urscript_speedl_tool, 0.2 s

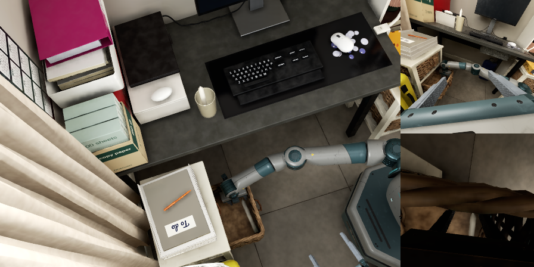R -73 2110 493, 12 99 0, 95 -12 28, 72. L 262 1531 175, -34 42 84, 78 -37 50, 128. Camera 2130, -12 91 39, 99 13 0

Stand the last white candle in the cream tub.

speedl(in_tool([-0.049, -0.011, 0.000, 0.00, -0.06, -0.10]), a=5) # right
rq_move(112) # right
speedl(in_tool([0.000, 0.000, 0.000, 0.00, 0.00, 0.00]), a=5) # left
rq_move(0) # left
